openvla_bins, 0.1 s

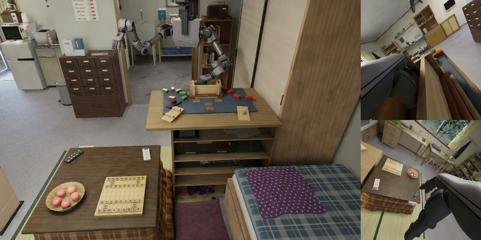R -518 -628 2027, 1 85 52, -34 50 -80, 96, tips 15 -12 123, 26 105 124, 5 106 125, -16 106 122, -40 102 103. L 178 -308 2092, -36 80 47, 92 22 34, 16, tips 15 -23 124, 22 -65 124, 5 -44 69, -11 -40 61, -27 -38 56. Base. Camera 914, -1 -85 -52

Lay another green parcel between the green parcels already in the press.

128 128 128 128 128 128 255 128 128 128 128 128 128 128 128 128 128 128 128 128 128 128 127 128 128 128 128 128 52 128 128 128 128 128 128 128 128 128 128 128 128 128 128 128 128 128 128
